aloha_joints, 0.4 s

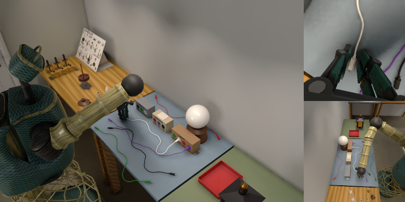R joints 116 3 56 109 -72 -53 -40, 571 172 25, 0 0 -100, -74 -67 0, 23. Torso joints 581. Camera 212 -1362 1335, 28 74 -61, 92 -39 -6
[2.024, 0.051, 0.969, 1.905, -1.253, -0.917, -0.704, 0.21, 0.581]

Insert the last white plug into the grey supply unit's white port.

[2.008, 0.049, 0.964, 1.901, -1.270, -0.912, -0.695, 0.21, 0.581]
